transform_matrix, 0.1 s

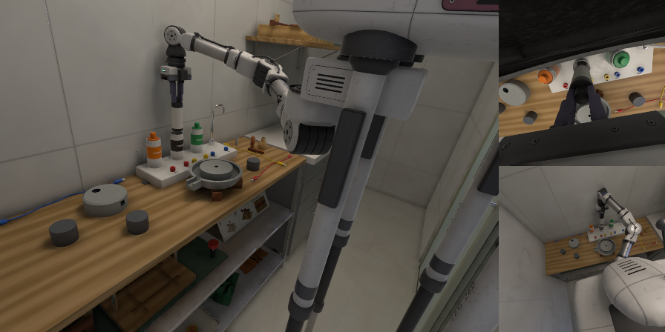R 836 -108 1099, 0 1 -100, -2 -100 -1, 21. Base. Camera 29 607 1325, 47 -77 -43, -82 -56 10
matrix: 1.000 -0.022 -0.002 0.836 -0.022 -1.000 0.005 -0.108 -0.003 -0.005 -1.000 1.099; gripper: 0.021
base: 0.000 0.000 0.000

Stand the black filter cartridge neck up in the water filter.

matrix: 1.000 -0.022 -0.002 0.841 -0.022 -1.000 0.005 -0.109 -0.003 -0.005 -1.000 1.082; gripper: 0.000
